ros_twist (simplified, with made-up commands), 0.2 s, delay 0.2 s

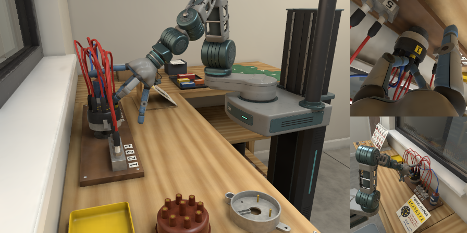R 622 40 999, 78 1 -63, 12 98 16, 7, tips 0 -12 155, 109 0 150, 0 15 157, -103 0 153. Base. Camera 755 963 1283, -32 -88 -36, -94 34 -2

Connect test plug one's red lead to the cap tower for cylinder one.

twist: {linear: {x: 0.001, y: -0.007, z: 0.050}, angular: {x: 0.01, y: -0.11, z: -0.01}}
gripper: {position: 0.000}
thumb: {thumb_x: 0.000, thumb_y: -0.014, thumb_z: 0.015}
index: {index_x: 0.013, index_y: 0.000, index_z: -0.010}
middle: {middle_x: 0.000, middle_y: 0.019, middle_z: 0.030}
ring: {ring_x: -0.021, ring_y: 0.000, ring_z: -0.009}
cmd_vel: {linear: {x: 0.000, y: 0.000}, angular: {z: 0.00}}
